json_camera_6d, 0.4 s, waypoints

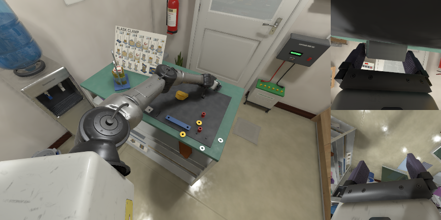R 357 522 76, 0 61 79, 12 79 -60, 94. L 343 -184 947, 59 -4 81, -66 -59 46, 94. Base. Head 83 53. Camera 676, 0 -61 -80
{"right": {"position": [0.357, 0.522, 0.076], "rotation": [0.993, -0.097, 0.073, 0.121, 0.789, -0.602], "gripper": 0.094}, "left": {"position": [0.343, -0.184, 0.947], "rotation": [-0.463, 0.804, 0.374, -0.663, -0.594, 0.456], "gripper": 0.094}, "base": [0.000, 0.000, 0.000], "head": [1.450, 0.920]}

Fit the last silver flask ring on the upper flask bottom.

{"right": {"position": [0.357, 0.522, 0.076], "rotation": [0.993, -0.097, 0.073, 0.121, 0.789, -0.602], "gripper": 0.094}, "left": {"position": [0.344, -0.185, 0.947], "rotation": [-0.463, 0.804, 0.374, -0.663, -0.594, 0.456], "gripper": 0.054}, "base": [0.000, 0.000, 0.000], "head": [1.448, 0.920]}
